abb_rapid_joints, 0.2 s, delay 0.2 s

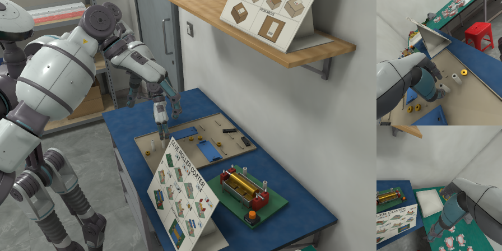R joints 105 38 -59 109 70 -106 61, 637 -106 645, 0 0 -100, 100 0 0, 119, tips 21 -14 152, 30 130 154, 6 130 155. L joints 53 102 -90 122 119 -19 -66, 323 468 94, 1 0 -100, -64 77 -1, 32, tips 21 -32 153, 30 -84 155, 5 -84 155. Torso joints 559. Base. Camera 1058 -808 1118, -34 76 -56, 92 38 -6
T_ROB_R: MoveAbsJ [105.4,38.4,-59.4,108.7,70.4,-106.5,61.2], vmax, fine, tool0;
T_ROB_R: g_MoveTo 119.0;
T_ROB_R: Set_thumb [21.3,-13.6,151.9];
T_ROB_R: Set_index [30.0,129.6,153.6];
T_ROB_R: Set_middle [5.7,130.3,154.5];
T_ROB_L: MoveAbsJ [53.5,102.4,-90.0,122.1,119.2,-18.7,-65.8], vmax, fine, tool0;
T_ROB_L: g_MoveTo 32.2;
T_ROB_L: Set_thumb [20.7,-31.7,153.3];
T_ROB_L: Set_index [29.5,-84.3,154.9];
T_ROB_L: Set_middle [5.3,-84.2,154.6];
Set_torso [559.4];
Set_base [0.0,0.0,0.0];

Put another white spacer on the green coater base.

T_ROB_R: MoveAbsJ [105.4,38.5,-59.4,108.8,70.5,-106.5,61.2], vmax, fine, tool0;
T_ROB_L: MoveAbsJ [53.0,100.5,-91.8,120.7,119.9,-16.6,-67.7], vmax, fine, tool0;
T_ROB_L: g_MoveTo 32.0;
T_ROB_L: Set_thumb [20.9,-31.5,153.3];
T_ROB_L: Set_index [29.5,-84.4,154.9];
T_ROB_L: Set_middle [5.3,-84.3,154.6];
Set_base [0.1,-0.1,0.0];
